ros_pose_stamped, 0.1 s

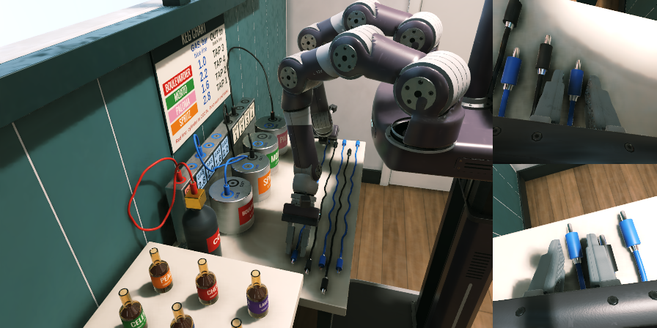R 303 -415 18, -5 -67 -74, -100 8 0, 29. L 306 215 18, 1 67 -74, 100 0 1, 28. Base. Camera 170 891 740, 30 -79 -54, -95 -31 -7
right_pose: {position: {x: 0.3032, y: -0.4152, z: 0.0183}, orientation: {x: 0.632, y: -0.685, z: 0.246, w: 0.267}}
right_gripper: {position: 0.0291}
left_pose: {position: {x: 0.3056, y: 0.2149, z: 0.0185}, orientation: {x: -0.658, y: -0.663, z: -0.256, w: 0.249}}
left_gripper: {position: 0.0282}
base: {forward: 0.0000, left: 0.0000, turn_left: 0.000}

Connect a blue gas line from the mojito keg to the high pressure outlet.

right_pose: {position: {x: 0.3034, y: -0.4151, z: 0.0173}, orientation: {x: 0.633, y: -0.685, z: 0.245, w: 0.266}}
right_gripper: {position: 0.0001}
left_pose: {position: {x: 0.3063, y: 0.2143, z: 0.0180}, orientation: {x: -0.658, y: -0.663, z: -0.256, w: 0.249}}
left_gripper: {position: 0.0002}
base: {forward: 0.0001, left: 0.0000, turn_left: 0.000}
